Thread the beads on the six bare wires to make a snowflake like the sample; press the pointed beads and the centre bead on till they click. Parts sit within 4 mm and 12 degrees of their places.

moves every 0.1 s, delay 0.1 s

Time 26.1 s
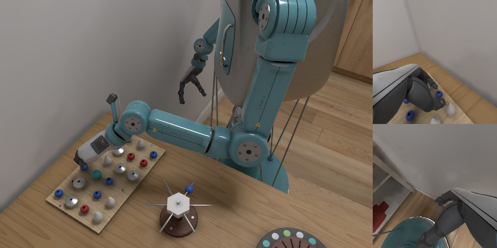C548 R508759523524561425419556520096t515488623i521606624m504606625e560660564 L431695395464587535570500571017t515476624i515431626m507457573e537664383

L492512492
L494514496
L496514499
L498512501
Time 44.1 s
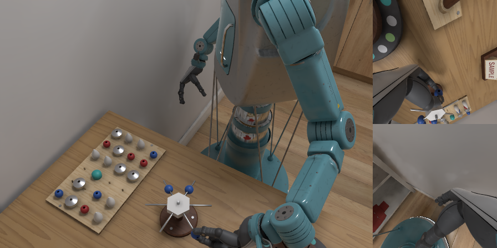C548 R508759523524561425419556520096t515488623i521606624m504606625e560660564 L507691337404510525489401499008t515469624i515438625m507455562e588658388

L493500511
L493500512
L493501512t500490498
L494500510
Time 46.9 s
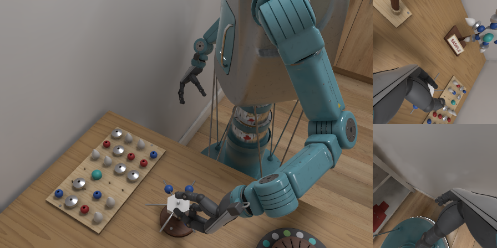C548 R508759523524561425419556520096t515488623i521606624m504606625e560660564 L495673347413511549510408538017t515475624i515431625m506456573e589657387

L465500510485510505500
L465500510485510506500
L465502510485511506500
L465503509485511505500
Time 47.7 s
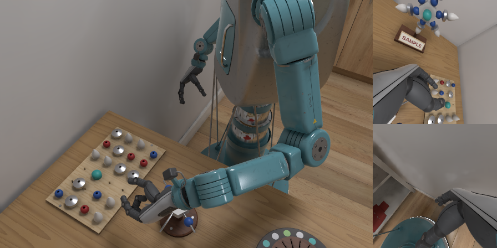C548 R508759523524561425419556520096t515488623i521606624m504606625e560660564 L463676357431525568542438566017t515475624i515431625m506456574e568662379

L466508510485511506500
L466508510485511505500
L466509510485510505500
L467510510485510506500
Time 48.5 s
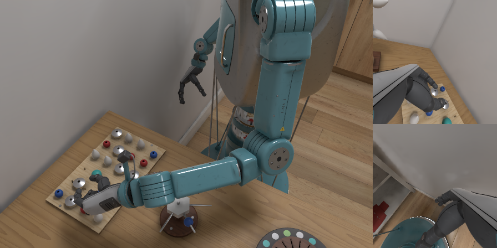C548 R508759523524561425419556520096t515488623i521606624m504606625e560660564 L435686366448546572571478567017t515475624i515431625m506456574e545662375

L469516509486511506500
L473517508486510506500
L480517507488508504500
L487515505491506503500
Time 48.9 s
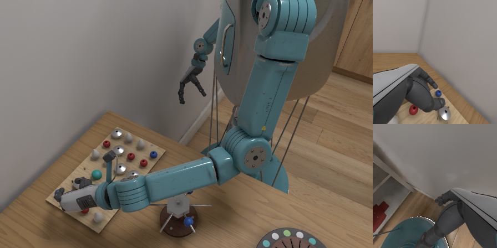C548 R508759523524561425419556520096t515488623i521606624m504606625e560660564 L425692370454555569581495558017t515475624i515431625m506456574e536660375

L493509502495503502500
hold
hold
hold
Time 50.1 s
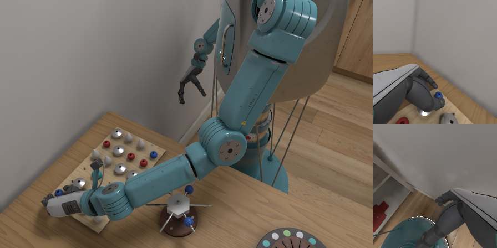C548 R508759523524561425419556520096t515488623i521606624m504606625e560660564 L415702371455559568583500555017t515475624i515431625m506456574e520656379

L499505502
hold
hold
hold
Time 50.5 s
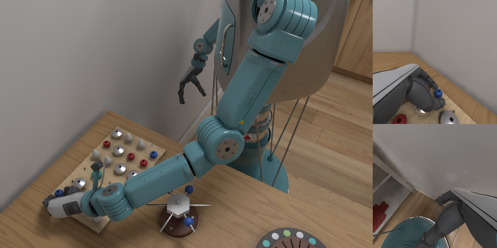C548 R508759523524561425419556520096t515488623i521606624m504606625e560660564 L415704371455559568583500555017t515475624i515431625m506456574e520656380

Lt500496500i500504500
hold
Lt500496500i500504500
Lt500496500i500505500
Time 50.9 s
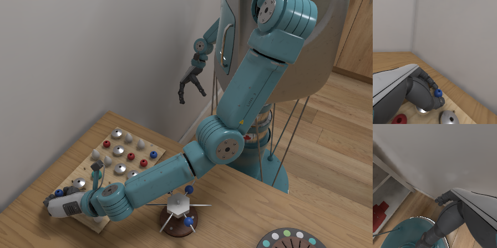C548 R508759523524561425419556520096t515488623i521606624m504606625e560660564 L415704371455559567583500555012t515472624i515434625m506456574e520656380

Lt500496500
Li500505500
Lt500499500i500502500
Lt500496498i501506498m500500499
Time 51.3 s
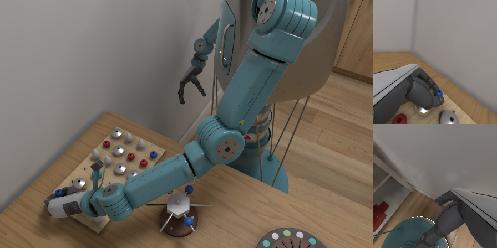C548 R508759523524561425419556520096t515488623i521606624m504606625e560660564 L415704371455559567583500555009t515470625i515437626m506456574e520656380

Lt500491498i501509497m500500497
Lt501490497i502510497
L500499500t501489497i501510497m500500497
L500498500m500500497
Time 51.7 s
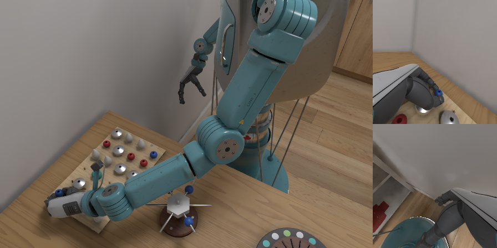C548 R508759523524561425419556520096t515488623i521606624m504606625e560660564 L415703371455559567583500555007t515469624i516438625m506456571e520656380

L500496499i501511497m500500497
L500494500m500500497
L500491500m500500497
L501487500501500499500t501489497m500500497
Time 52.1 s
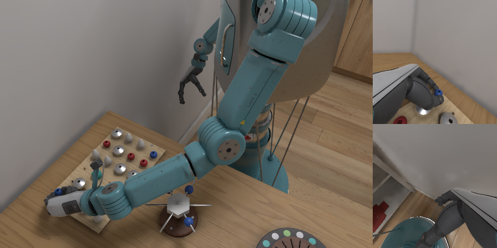C548 R508759523524561425419556520096t515488623i521606624m504606625e560660564 L415701371455559567583500555007t515469624i515438625m506456568e521657379

L504485498503499496500i502511496m500500497
L510485494506497492500
L516485489509495489500m500500497
L522487486511494487500
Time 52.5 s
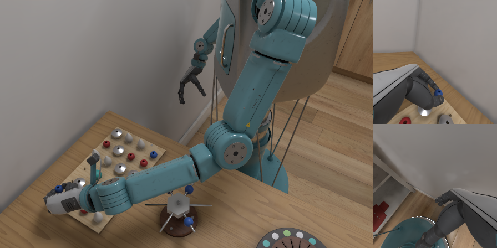C548 R508759523524561425419556520096t515488623i521606624m504606625e560660564 L418695369458558570581490558007t515469624i516439625m506456565e524657376

L525489484512494486500
L527492484512494486500
L527493484512494486500
L528494483512494486500
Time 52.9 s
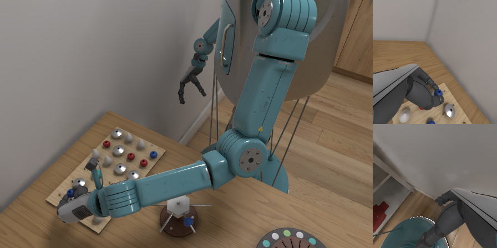C548 R508759523524561425419556520096t515488623i521606624m504606625e560660564 L429691363463554575571464561007t515469624i516439625m506456563e531655369

L528495483512494486500
L528496483513494486500
L528497484512494485500
L528497483512494485500
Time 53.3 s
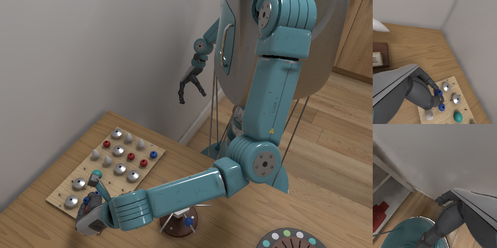C548 R508759523524561425419556520096t515488623i521606624m504606625e560660564 L443688355466547582552437558007t515469624i516439625m506456563e538651362

L529498483512494486500
L529499483512494486500
L528500484512495486500
L528500484512495486500
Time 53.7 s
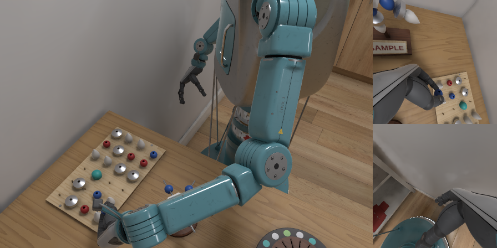C548 R508759523524561425419556520096t515488623i521606624m504606625e560660564 L455688348467539586532418548007t515469624i516439625m506456563e541647357

L529500484512494486500
L529500484512494485500
L529501484512494485500
L529501484512494486500
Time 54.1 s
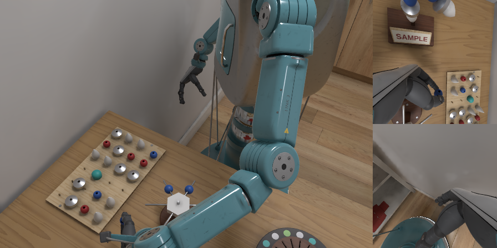C548 R508759523524561425419556520096t515488623i521606624m504606625e560660564 L466687341467531589512408536007t515469624i516439625m506456563e542644353

L529502484511495486500
L529503485511495486500
L526506488510495487500
L521507491509495489500
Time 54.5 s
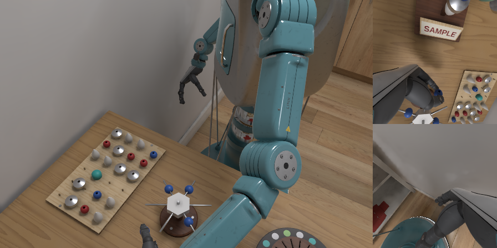C548 R508759523524561425419556520096t515488623i521606624m504606625e560660564 L479689334464522591487403519007t515469624i516439625m506456563e541638349

L514506495506497492500
L507503498
hold
L500500500500500500500
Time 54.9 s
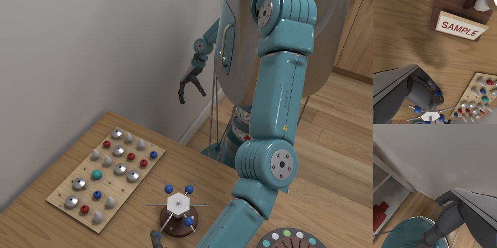C548 R508759523524561425419556520096t515488623i521606624m504606625e560660564 L483690333463520591479403513007t515469624i516439625m506456563e539637348

hold
hold
hold
hold
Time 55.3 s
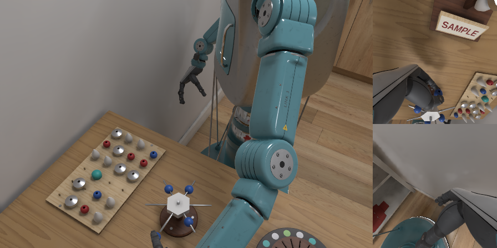C548 R508759523524561425419556520096t515488623i521606624m504606625e560660564 L483690333463520591479403513007t515469624i516439625m506456563e539637348

hold
L501502501499500501500
L502502502498499501500
L503501503
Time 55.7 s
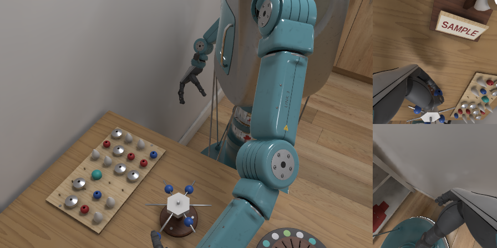C548 R508759523524561425419556520096t515488623i521606624m504606625e560660564 L483691333462521590480403514007t515469624i516439625m506456563e541638349

L503500503
L502500504
L503500506
L505500508
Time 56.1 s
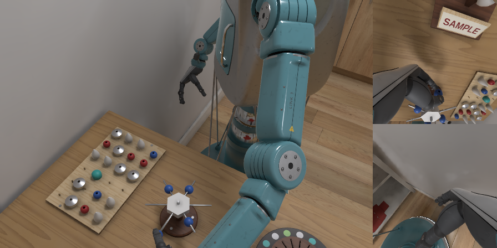C548 R508759523524561425419556520096t515488623i521606624m504606625e560660564 L485691335462521590480403514007t515469624i516439625m506456563e545640349

L506500510
L507500512
L507500513
L507500512
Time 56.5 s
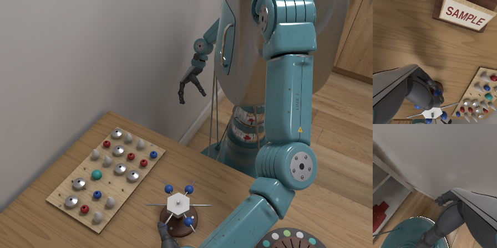C548 R508759523524561425419556520096t515488623i521606624m504606625e560660564 L487691340462521590480403514007t515469624i516439625m506456563e552643351

L506500510
hold
L501500502
hold
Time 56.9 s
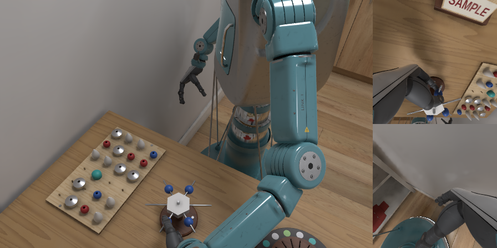C548 R508759523524561425419556520096t515488623i521606624m504606625e560660564 L489691343462521590480403514007t515469624i516439625m506456563e555644352

hold
hold
hold
L500500499t501493498i501507498m500499500
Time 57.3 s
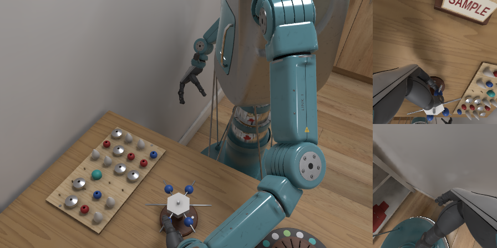C548 R508759523524561425419556520096t515488623i521606624m504606625e560660564 L489691343462521590480403514007t515469624i516439625m506456563e555644352

L500500498t500498500i500502500m500499500
Lt500501500i500499500m500501500
L499500499t500501500i500499500m500501500
L499500498t500502500i500498500
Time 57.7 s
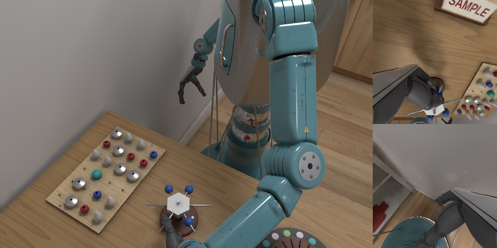C548 R508759523524561425419556520096t515488623i521606624m504606625e560660564 L489691342462521590480403514009t515471624i516437625m506456563e555644352

L499500496t500502500i500498500
L497499489t500504500i500496500
L494498481i500496500m500500502
L492496476500501502500m500500506
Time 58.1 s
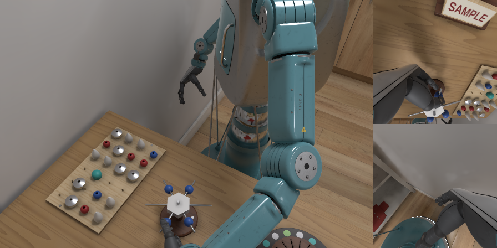C548 R508759523524561425419556520096t515488623i521606624m504606625e560660564 L488690337462521590480403514014t515474624i516433625m506456563e550641350

L493493477499503503500i500498500m500500509
L495489486498507506500m500501507
L496485495498510510500m500500502
L497483501498512512500m500500502
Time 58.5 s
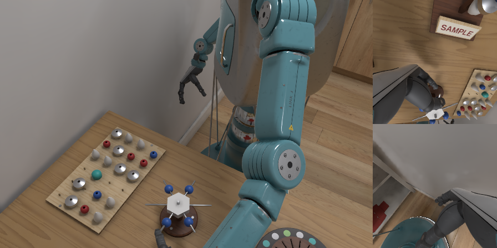C548 R508759523524561425419556520096t515488623i521606624m504606625e560660564 L485686331469519593491402517016t515475624i516431625m507457571e541636347

L497481506498513513500m500500502
L496484512497514513500e510500498
L496487516498514514500m500500502e512501499
L496491518498513514500e512500499
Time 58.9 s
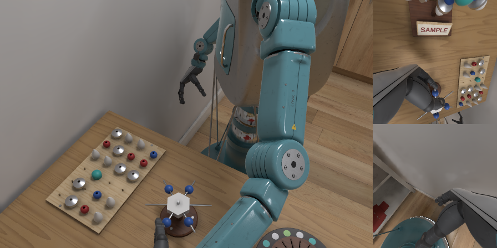C548 R508759523524561425419556520096t515488623i521606624m504606625e560660564 L485679335483518597511403520016t515475624i516431625m507457573e543635347

L496493519498513513500e510501500
L496495521498513513500
L496496522498513513500
L496497521498514514500
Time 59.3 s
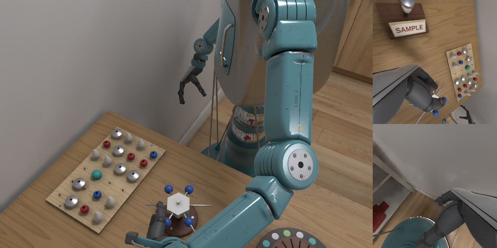C548 R508759523524561425419556520096t515488623i521606624m504606625e560660564 L483676345500519598536409518016t515475624i516431625m507457574e548637347

L496499521498514514500
L496500521498513513500
L496500522498513513500
L496500522499514513500
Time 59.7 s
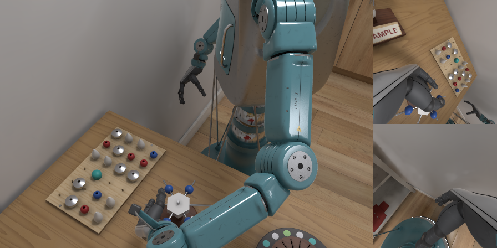C548 R508759523524561425419556520096t515488623i521606624m504606625e560660564 L482676354516524596557418511016t515475624i516431625m507457574e549641350

L496501522498514513500
L496501522498513514500
L497502521498513514500
L497502521498513513500
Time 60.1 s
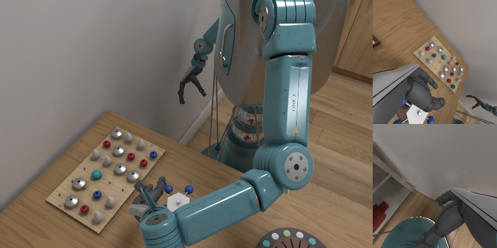C548 R508759523524561425419556520096t515488623i521606624m504606625e560660564 L482677363530531590573432499016t515475624i516431625m507457574e549644353

L496503521498513513500
L496504522498514513500
L497504522498514513500
L497504522498513514500
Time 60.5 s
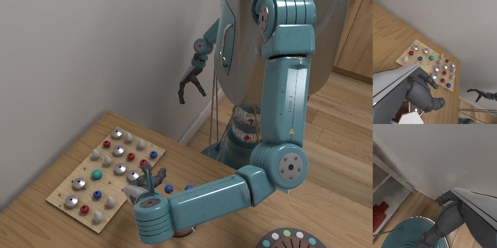C548 R508759523524561425419556520096t515488623i521606624m504606625e560660564 L480679372541541582584447485016t515475624i516431625m507457574e547648356

L497505521498513514500
L497505521498514513500
L497506521498514513500
L497507521498513513500
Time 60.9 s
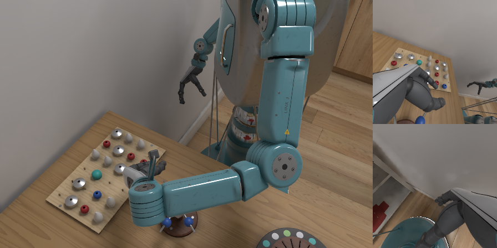C548 R508759523524561425419556520096t515488623i521606624m504606625e560660564 L480682381547552571588464468016t515475624i516431625m507457574e546651359

L498508521498513513500
L498508520498513514500
L498509520498513514500
L498510519498513513500
